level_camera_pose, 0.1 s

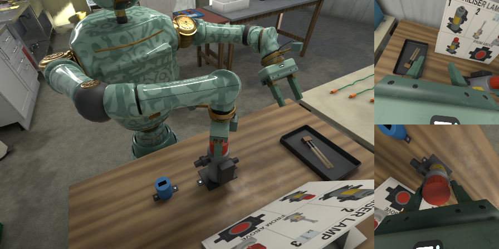R 60 459 376, -1 100 0, 21 1 98, 69. L 297 388 487, 32 65 -69, -91 1 -42, 60. Base. Camera 637, -6 70 72, 100 8 0
R515615344499600500521501598069 L574597372532565431409501458060 B500500500

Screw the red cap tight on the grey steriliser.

R515615344499600499471501596069
